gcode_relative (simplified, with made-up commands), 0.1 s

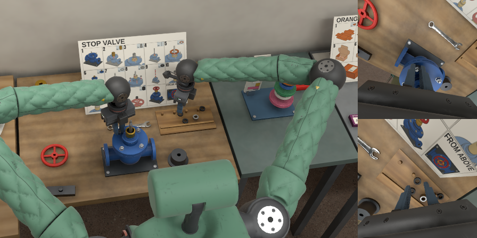R 736 -229 840, 0 1 -100, 80 -60 0, 33. L 618 54 926, -7 -1 -100, 25 -97 0, 12. Base. Camera -459 309 2437, 56 -25 -79, -29 -95 10

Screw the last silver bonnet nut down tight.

T2 G91 G1 X-0.1 Y-0.5 Z0.1 A0.1 B0.0 C-10.1 S8.3
